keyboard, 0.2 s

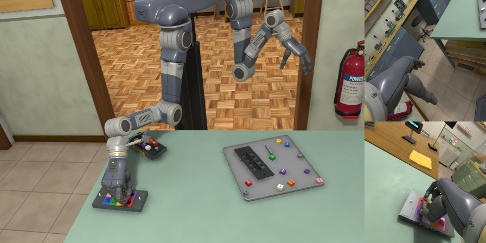R -269 742 692, 12 97 -19, -23 -16 -96, 4, tips 18 33 107, 18 59 108, 7 45 63, -10 43 56, -22 42 51. L 419 637 1274, 0 100 0, -73 0 69, 96, tips 15 12 123, 21 -106 124, 4 -106 125, -13 -107 122, -28 -104 102. Base. Camera 775, -7 55 83, 99 12 0

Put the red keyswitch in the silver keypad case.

R> f7 e1 x3
